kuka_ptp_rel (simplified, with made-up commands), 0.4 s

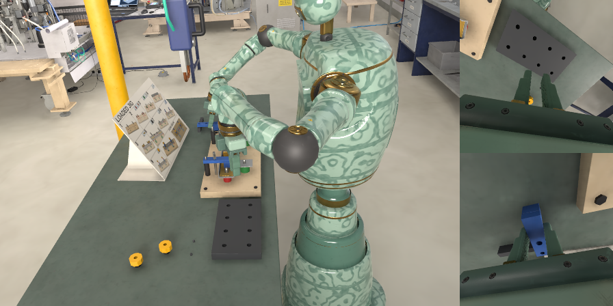R joints 98 61 -128 91 -112 50 -158, 499 -416 889, 26 0 -97, -1 100 -1, 26. L joints 108 71 -97 135 -119 109 -131, 331 279 1084, 0 -1 -100, -34 94 -1, 18. Torso joints 382. Base. Camera 229 1224 1693, 10 -86 -50, -99 -7 -8

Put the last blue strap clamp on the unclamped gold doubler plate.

R: PTP_REL {A1 6.32, A2 2.68, A3 -0.17, A4 5.92, A5 -2.05, A6 6.67, A7 -0.41}
R: GRIP(0.0)
L: PTP_REL {A1 0.02, A2 0.15, A3 0.01, A4 0.14, A5 -0.01, A6 0.00, A7 -0.01}
